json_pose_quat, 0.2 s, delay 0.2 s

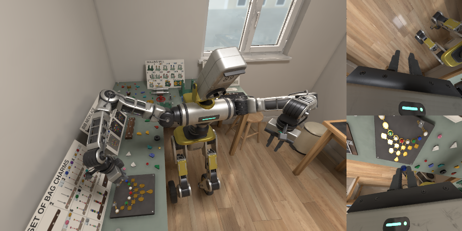R 269 -462 198, -14 32 -94, -92 -40 0, 14. L 341 214 317, 0 -1 -100, -87 -49 1, 24. Base. Camera 707 -316 877, -76 16 -63, 21 98 -1
{"right": {"position": [0.269, -0.462, 0.198], "rotation": [0.096, -0.823, 0.540, 0.147], "gripper": 0.014}, "left": {"position": [0.341, 0.214, 0.317], "rotation": [0.004, 0.863, -0.506, 0.000], "gripper": 0.024}, "base": [0.000, 0.000, 0.000]}

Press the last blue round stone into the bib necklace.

{"right": {"position": [0.263, -0.481, 0.180], "rotation": [0.096, -0.829, 0.530, 0.148], "gripper": 0.000}, "left": {"position": [0.340, 0.214, 0.317]}}
